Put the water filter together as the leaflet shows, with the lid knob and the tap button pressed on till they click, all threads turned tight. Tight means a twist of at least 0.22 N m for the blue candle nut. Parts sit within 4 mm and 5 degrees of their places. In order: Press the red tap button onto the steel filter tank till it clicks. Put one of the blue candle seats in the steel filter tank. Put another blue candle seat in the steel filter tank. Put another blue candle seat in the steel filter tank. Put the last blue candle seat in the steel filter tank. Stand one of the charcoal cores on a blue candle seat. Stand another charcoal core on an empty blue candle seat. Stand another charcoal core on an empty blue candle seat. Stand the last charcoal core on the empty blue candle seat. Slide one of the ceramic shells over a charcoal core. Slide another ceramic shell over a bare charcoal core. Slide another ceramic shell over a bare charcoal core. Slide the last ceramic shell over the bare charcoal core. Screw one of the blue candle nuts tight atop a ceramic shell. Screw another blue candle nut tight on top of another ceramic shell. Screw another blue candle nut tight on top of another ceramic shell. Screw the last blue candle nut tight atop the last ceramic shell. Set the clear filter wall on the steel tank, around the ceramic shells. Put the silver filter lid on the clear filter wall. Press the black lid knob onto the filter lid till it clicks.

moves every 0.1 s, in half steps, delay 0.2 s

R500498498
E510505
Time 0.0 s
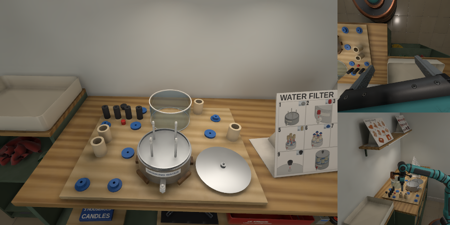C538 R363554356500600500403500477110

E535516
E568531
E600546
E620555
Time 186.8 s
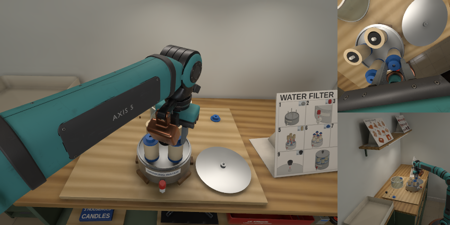C538 R507602345500600500591500458037

R498496496502492499500
R499496498502454499500
R499496498502408499500
R499496498500372500500
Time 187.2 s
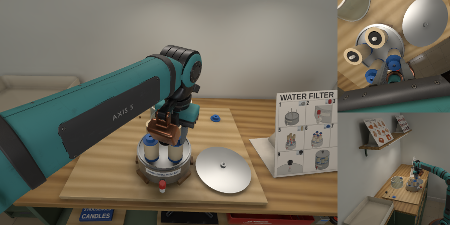C538 R507602345500600500593500464035

R498498499500354500500
R498498496500348500500
R498498498500346498500
R499498497501346498500
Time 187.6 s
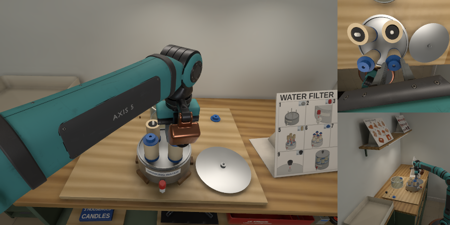C538 R507602345499600500594501534035

R499498497501346498500
R497498497500346500500
R498496497500346500500
R498496496500346500500
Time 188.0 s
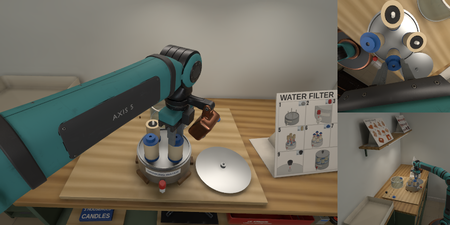C538 R507602345500600500538500593035

R499496496500346500500
R498498498500344500500
R499498498502344500500
R499498497502344501500
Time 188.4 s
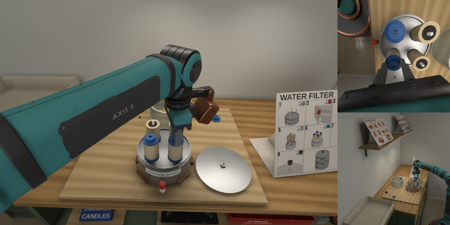C538 R507602345500600499457501590035

R500496497502346501500
R499496498500346500500
R499498498500346500500
R498498499500346500500
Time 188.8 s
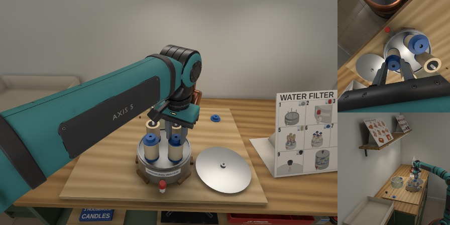C538 R507602345500600500404500528035

R498498496500346500500
R499496496500344500500
R499496497500344500500
R499498497500344500500
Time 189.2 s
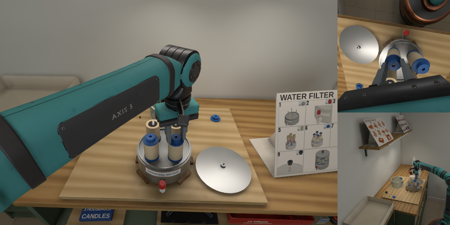C538 R507602345500600500415500448035

R499498499500354500500
R499498498500392500500
hold
R500496498500472500500
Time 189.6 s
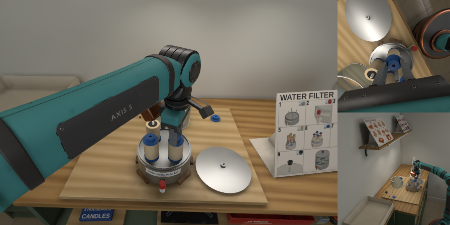C538 R507602345501600500476500403035

R497498496500490500486
R497498496
hold
hold
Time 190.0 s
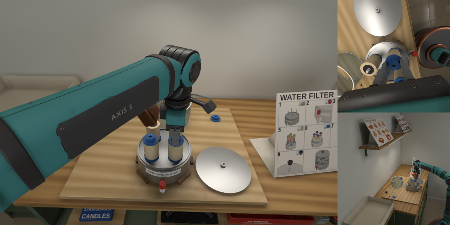C538 R507602345501600500488500401029

R498498498500508500500
R498498498500544500500
R498498498500584500490
R498498498500618500500
R499498498500632500500
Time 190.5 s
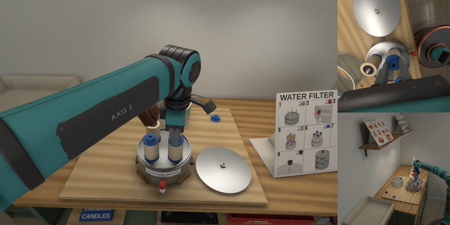C538 R507602345501600500478500403028

R498498496500638500500
R498498497500640500500
R497498497500642500500
R498498496500642500500
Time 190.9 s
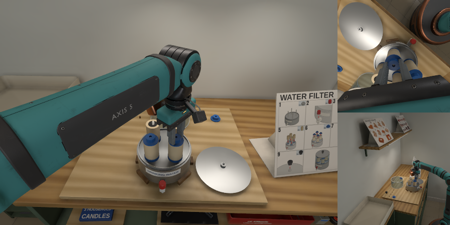C538 R507602345500600500426500433028

R497498497500642500500
R496498497500642500500
R498498496500644500500
R497498497500644500500
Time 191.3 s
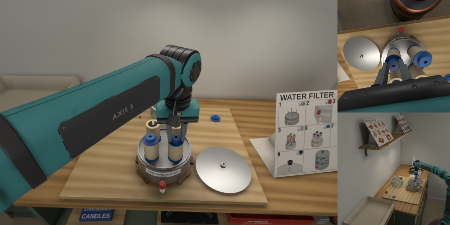C538 R507602345500600499401500512028

R497498497500642500500
R496498498500642500500
R497498497500642500500
R497498498500642500500
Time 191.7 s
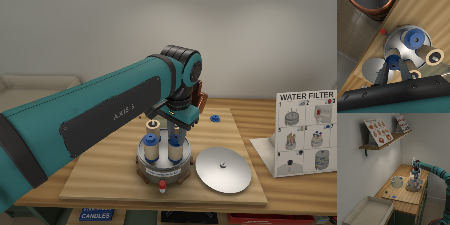C538 R507602345500600500437500578028

R496498498500642500500
R496498497500642500500
R496498498500644500500
R498498498500636500500
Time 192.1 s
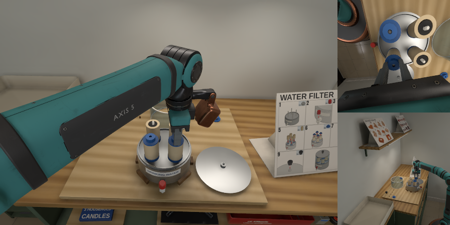C538 R507602345499600500509500600028

R499498498500602500500
R499498498500564500490
R499498496500530500490
R499498496500514500490
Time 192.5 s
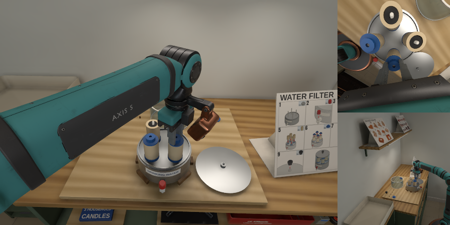C538 R507602345500600500567500574029

hold
hold
hold
hold
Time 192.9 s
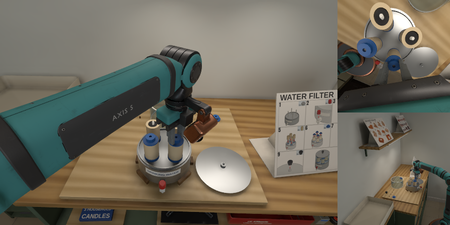C538 R507602345500600500573500569029

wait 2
R498498496500546500500
R498498496500584500500
R497498497500584500500
R497498498500556500500
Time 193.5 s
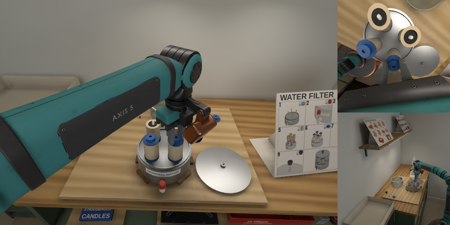C538 R507602345500600501579500561029

hold
hold
hold
hold
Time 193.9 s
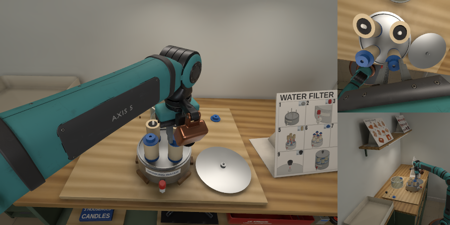C538 R507602345500600501594500535027

R497496497500504500514
hold
hold
R501498498
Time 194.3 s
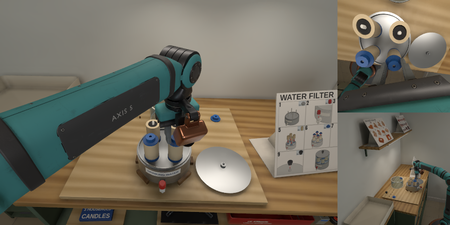C538 R507602345500600501594500534041

R501494498
R499468497
R501438498500498500500
R506408508500486500500
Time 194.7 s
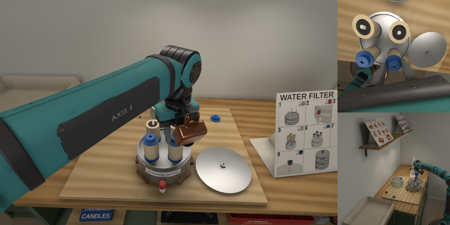C538 R507601345500600501594500533041

R518398526500470500500
R539420555500438500500
R559452581500408500500
R573484603500386500500
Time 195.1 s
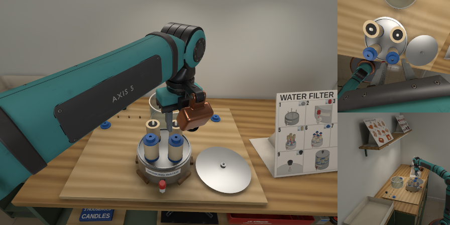C538 R509587349500600501589500546041

R581502612500376500500
R580520613500376500500
R579536611500378500500
R575554605502382499500
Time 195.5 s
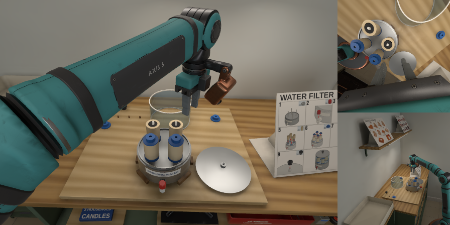C538 R522586365499600500545501589041

R573564601502386499500
R571572599502388500500
R571574597502390500500
R571576597500390500500
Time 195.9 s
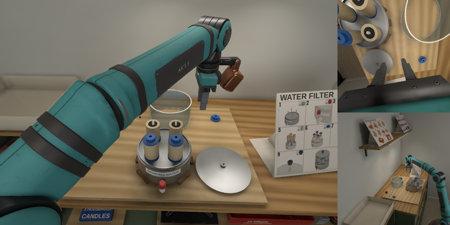C538 R533595382499600499484500599041

R572574597501390498500
R570574597501390498500
R570574598503390500500
R570576597501390501500
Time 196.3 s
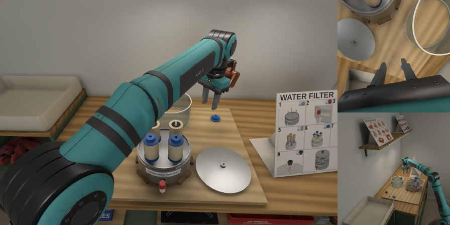C538 R545607398500600499431501572041

R568578594501394502500
R558584580500408500500
R545590562502428499500
R528582539502454500500
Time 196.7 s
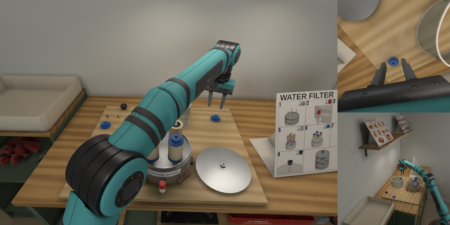C538 R556620413500600499403500523041

R513568518
R504542506
hold
hold
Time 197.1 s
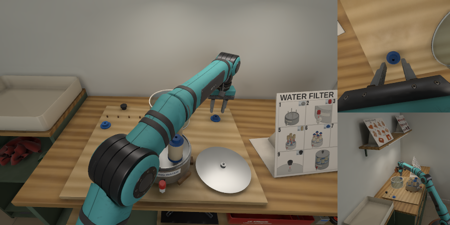C538 R559632418500600500400500504041

hold
hold
hold
R498510498
R500524498
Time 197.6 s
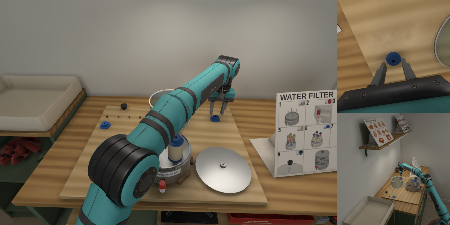C538 R559633418500600500400500503041

R500532498
R500532498
R498524498
R498516498
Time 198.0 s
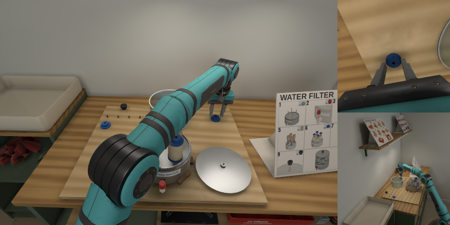C538 R559638418500600500400500504041

hold
hold
hold
R498498498500500500480
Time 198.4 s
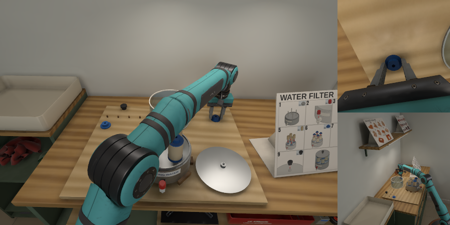C538 R559640418500600500400500504041

hold
hold
hold
hold
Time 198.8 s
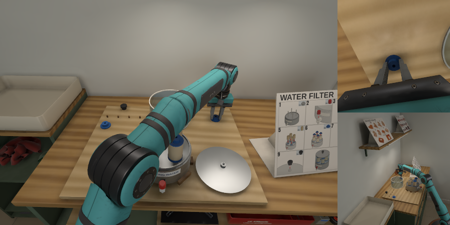C538 R559640418500600500400500504029

hold
R496472494500496500490
R490446488500488500500
R469420467500460500500
R445410443500430500500
R427410422500404500500
R415412410500390500500
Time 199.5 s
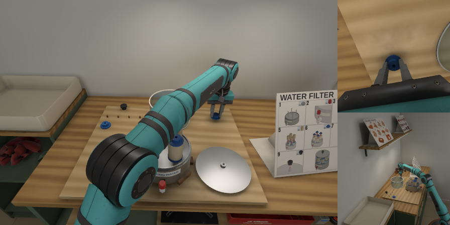C538 R557633416500600500400500492029

R412416407500384500500
R408416406500382500500
R409416405500380500500
R409416404500380500500
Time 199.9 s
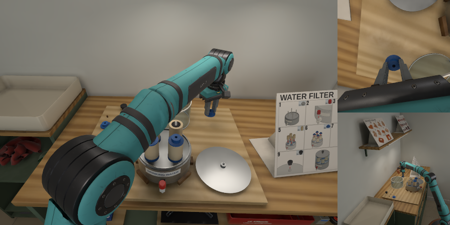C538 R544620402500600500421500439029

R409418404498380501500
R408418404498380501500
R406418404498380501500
R407420403500380500500
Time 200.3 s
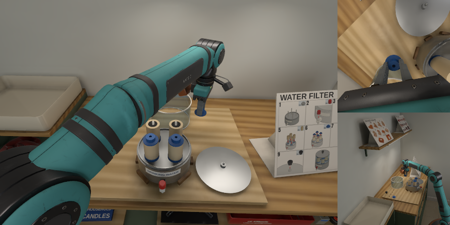C538 R530607388501600500474501403029

R407436401500378500500
R409458406500380500500
R427490422497402501500
R448512444497432501500
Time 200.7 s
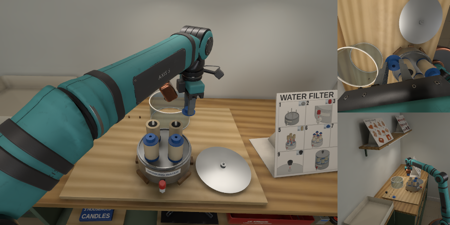C538 R516596373501600501539501408029

R470520469499462502500
R485512484500482500500
hold
hold
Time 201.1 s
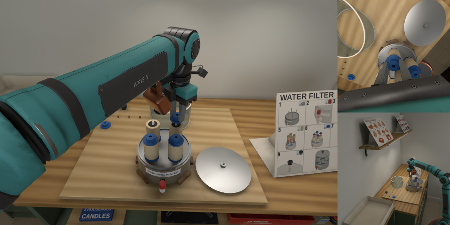C538 R508597365500600500570500428029

hold
hold
R500504497
R500510497
R500512497
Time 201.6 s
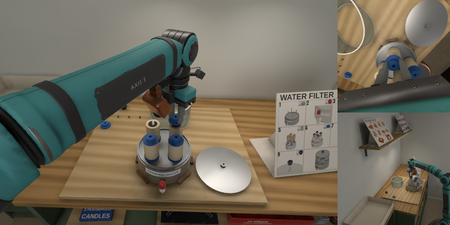C538 R508598364500600500571500429029

R499510499
R499506499
hold
hold
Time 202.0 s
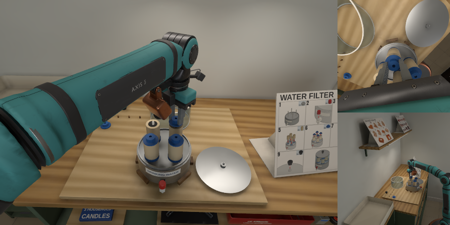C538 R508600365500600500571500429029

hold
hold
R499502499
R499506499500506500500
R497506497500546500500
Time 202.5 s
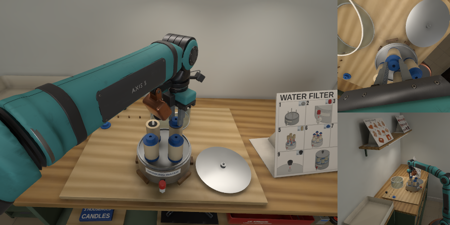C538 R508600365500600500571500429029

R497502497500590500500
R497500497500628500500
R498500496500646500500
R497500497500652500500
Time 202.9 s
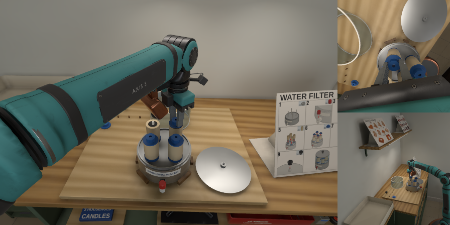C538 R508601365500600500541500409029

R497500497500654500500
R498500496500656500500
R497500496500656500500
R497500497500656500500
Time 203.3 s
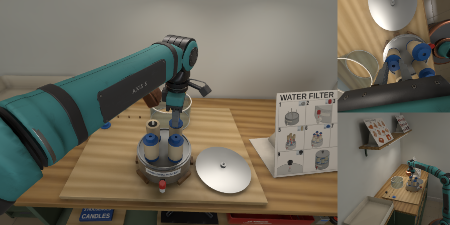C538 R508601365500600500461500408029

R498500497500656500500
R497500497500656500500
R497500498500656500500
R497500497500656500500
